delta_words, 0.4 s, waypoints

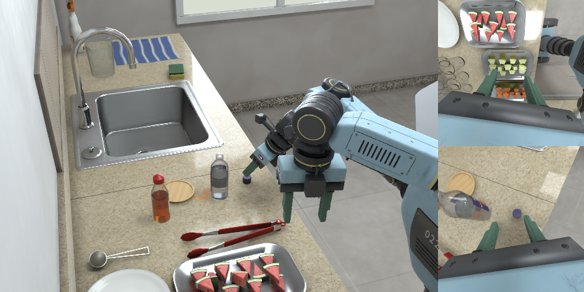R 100 812 1112, -43 84 32, 61 1 79, 54. L 159 593 662, 0 100 0, 100 0 6, 55. Camera 1841, 0 55 83, 100 0 0

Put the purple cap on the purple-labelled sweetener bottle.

R left 12 down 16 away 31 tipnear 2 cw 2 tipright 2 L right 0
